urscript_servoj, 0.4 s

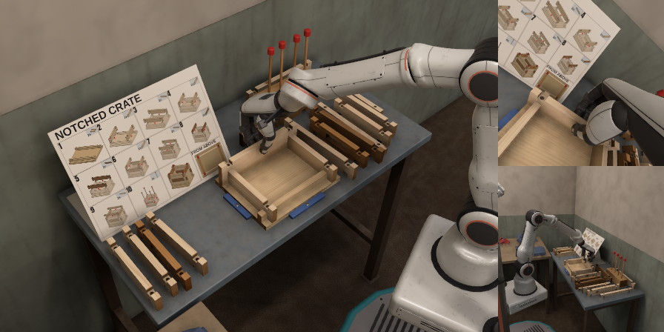R joints 1 10 112 -35 31 32, 655 -34 884, -3 -1 -100, 94 -34 -2, 12, tips 21 50 177, 34 84 178, 9 84 178, -14 61 80, -31 59 72. Torso joints 401. Base. Camera 133 920 1925, 35 -60 -72, -87 -50 0
servoj([0.0154, 0.1717, 1.9562, -0.6052, 0.5378, 0.5553])
rq_move(232)
set_thumb([0.021, 0.050, 0.177])
set_index([0.034, 0.084, 0.178])
set_middle([0.009, 0.084, 0.178])
set_ring([-0.014, 0.061, 0.080])
set_little([-0.031, 0.059, 0.072])
set_torso([0.401])
set_base([0.000, 0.000, 0.0000])

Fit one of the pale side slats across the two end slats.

servoj([0.0157, 0.1730, 1.9563, -0.6054, 0.5372, 0.5560])
rq_move(221)
set_thumb([0.021, 0.047, 0.176])
set_index([0.034, 0.086, 0.178])
set_middle([0.009, 0.086, 0.178])
set_ring([-0.014, 0.060, 0.082])
set_little([-0.030, 0.059, 0.073])
set_base([0.000, 0.000, 0.0001])
